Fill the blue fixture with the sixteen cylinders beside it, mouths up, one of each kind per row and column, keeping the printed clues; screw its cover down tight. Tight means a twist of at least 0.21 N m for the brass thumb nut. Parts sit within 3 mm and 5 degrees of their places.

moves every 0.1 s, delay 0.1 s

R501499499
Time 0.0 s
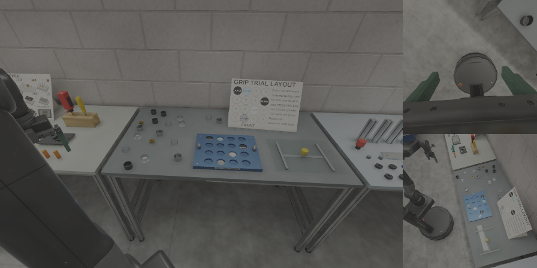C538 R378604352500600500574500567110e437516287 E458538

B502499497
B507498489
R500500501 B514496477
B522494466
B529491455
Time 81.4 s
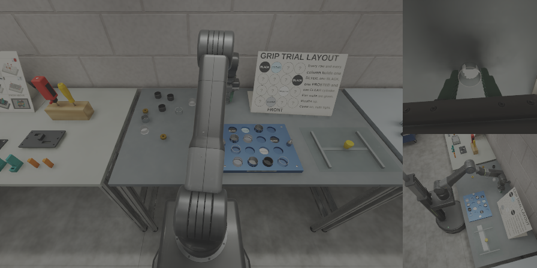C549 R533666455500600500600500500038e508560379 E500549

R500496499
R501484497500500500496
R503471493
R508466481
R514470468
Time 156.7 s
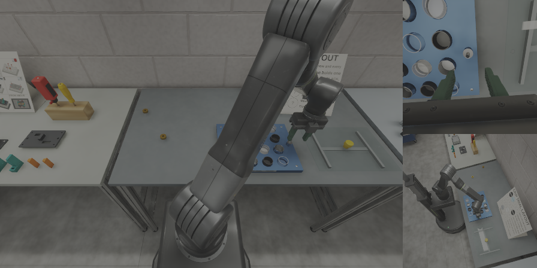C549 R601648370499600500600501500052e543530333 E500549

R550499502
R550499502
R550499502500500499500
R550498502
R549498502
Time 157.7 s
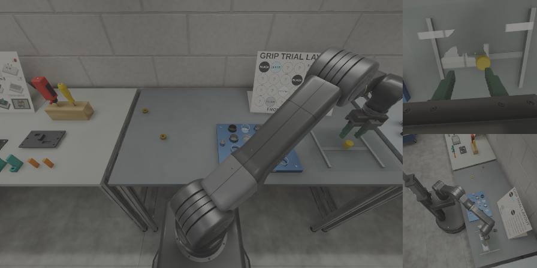C549 R655649373499600500600501500052e574561339 E500549

R506504500
hold
hold
R499499499
hold
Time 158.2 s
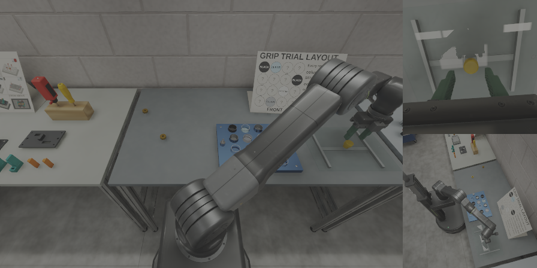C549 R657650373500600500600500500052e575563339 E500549

hold
R499498499
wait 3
R500509499
R500520498
R500525498
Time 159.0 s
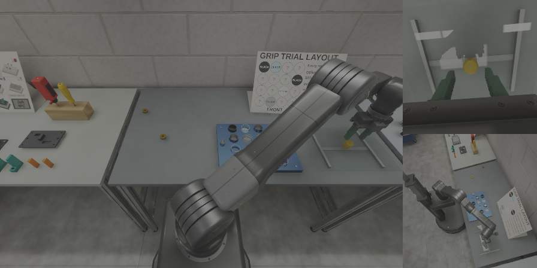C549 R658653373500600500600500500052e577565340 E500549

R501521499
R500511499
R499503499
hold
hold
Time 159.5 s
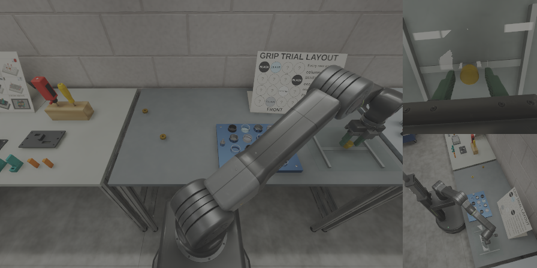C549 R658661373500600500600500500052e578568340 E500549

R499499500500500500460
R499499499500500500460
R499499499500500500460
hold
R499499499500500500460
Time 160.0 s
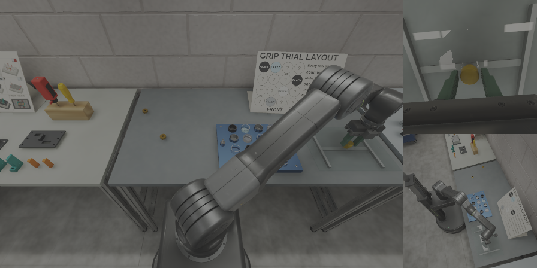C549 R658661373500600500600500500031e578568340 E500549

hold
R499497499
R499485499
R497472499
R487461500
R474460500
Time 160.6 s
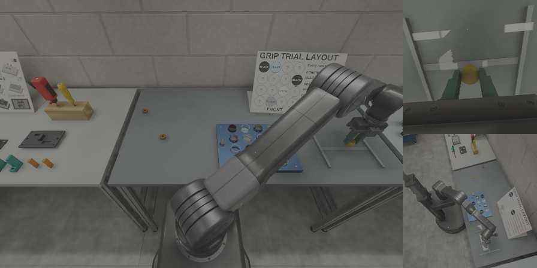C549 R657654373500600500600500500031e574562339 E500549

R461471501
R453486501
R449496500
R448497500
R447497500
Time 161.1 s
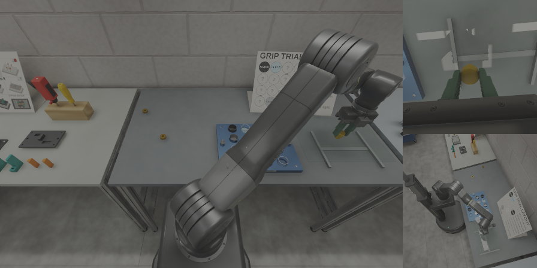C549 R634645374500600500600500499031e558542337 E500549

R448497500
R448497501
R448497501
R448497500
R448498500
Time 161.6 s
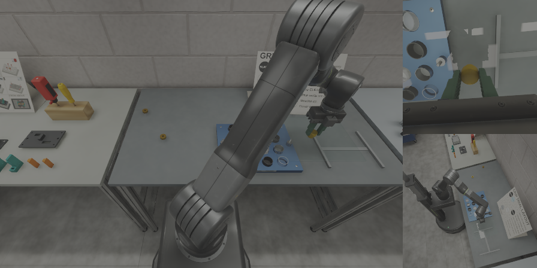C549 R604644375500600500600500500031e542529334 E500549

R448498500
R448498500
R448497500
R449497501
R449498501
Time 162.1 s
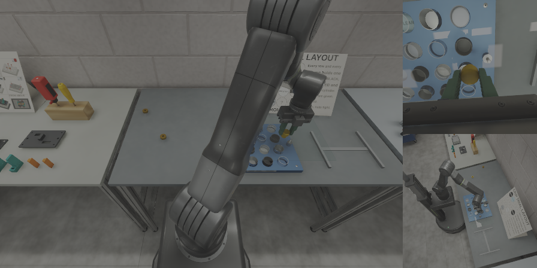C549 R579644375500600500600500499031e526521331 E500549

R451499500
R460503500
R472507500
R486505499
hold
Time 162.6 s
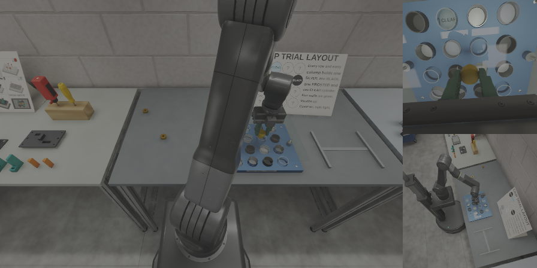C549 R559647376500600500600500500031e518519330 E500549

hold
hold
hold
R499500500
R499503500
R499504500
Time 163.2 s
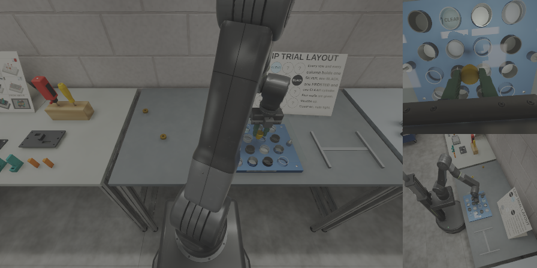C549 R558648376500600500600500500031e518519331 E500549

R499504499
R500503499
R500503499
R499503499
R499504499
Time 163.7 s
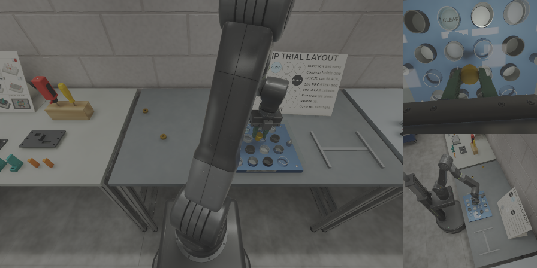C549 R558651376500600500600500500031e519521333 E500549

R499504499
R499503499
R499503499
R499502499
hold
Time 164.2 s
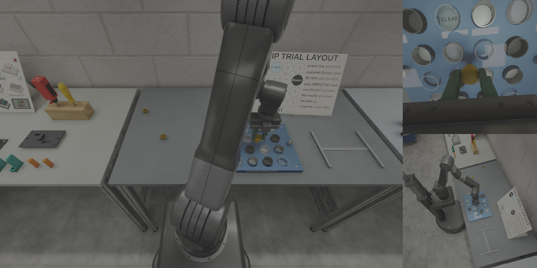C549 R558654376500600500600500500031e520522335 E500549

hold
R500500499501500500515
hold
R499499499
hold
